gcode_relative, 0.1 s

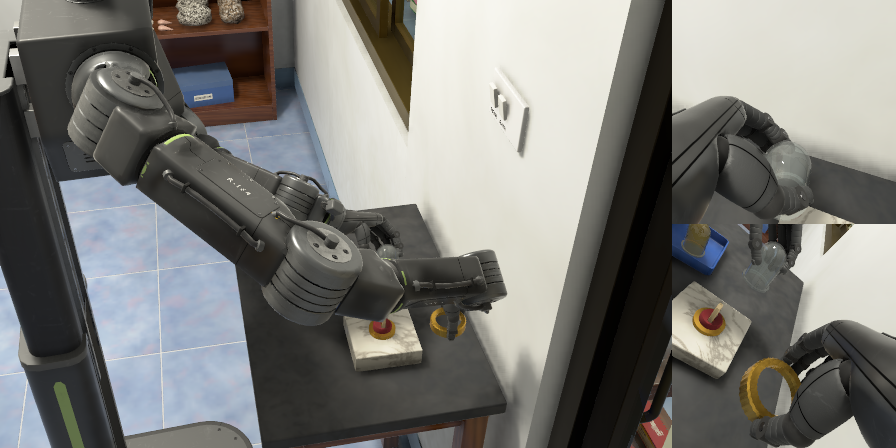R 528 -249 159, 0 0 -100, 23 97 0, 49, tips 14 9 105, 17 71 105, 4 70 105, -10 62 102, -23 65 92. L 480 -73 154, 40 -59 -70, -83 -55 0, 32, tips 13 -16 104, 18 -60 105, 3 -62 105, -11 -58 102, -23 -56 92. Base. Camera 127 -1109 1088, 19 76 -62, 97 -24 0

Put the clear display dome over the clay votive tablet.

T1 G91 G1 X0.0 Y-0.3 Z-0.1 A0.0 B0.0 C0.0 S34.1
T1 M100 (ring) -0.1 1.3 0.1
T2 G91 G1 X-4.4 Y-11.2 Z-4.8 A0.1 B0.0 C-1.4 S17.4
